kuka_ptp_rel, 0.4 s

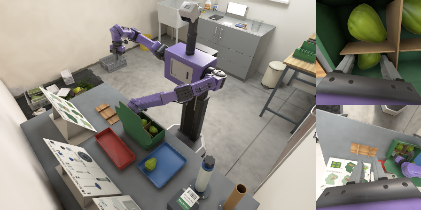R joints 155 78 58 115 -23 -126 57, 413 -338 371, 20 10 -98, -42 91 0, 25. L joints 102 -1 53 70 -51 -68 67, 547 -30 42, 10 0 -99, 27 96 3, 67. Torso joints 785. Base. Camera 986 694 1066, -48 -53 -70, -73 68 -1

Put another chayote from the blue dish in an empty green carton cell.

R: PTP_REL {A1 0.06, A2 0.07, A3 0.00, A4 0.08, A5 0.03, A6 -0.06, A7 0.07}
L: PTP_REL {A1 2.16, A2 0.73, A3 0.54, A4 1.82, A5 1.23, A6 -1.07, A7 0.68}
L: GRIP(71.7)
